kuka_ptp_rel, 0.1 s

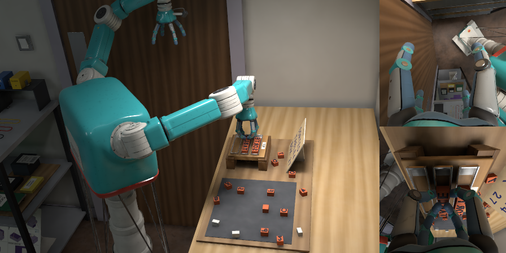R joints 99 30 -97 65 -70 90 -43, 520 -147 97, -17 -21 -96, 8 -98 20, 21, tips 0 -22 123, 23 0 122, 0 12 118, -12 0 118. L joints 126 72 -88 85 -56 111 -47, 420 301 419, 0 0 -100, 0 -100 0, 126, tips 0 73 123, 73 0 123, 0 -73 123, -73 0 123. Torso joints 444. Base. Camera -295 -1533 1092, 33 80 -50, 89 -44 -11

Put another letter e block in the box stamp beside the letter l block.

R: PTP_REL {A1 0.01, A2 0.02, A3 0.00, A4 0.05, A5 0.00, A6 -0.01, A7 0.02}
R: GRIP(5.7)
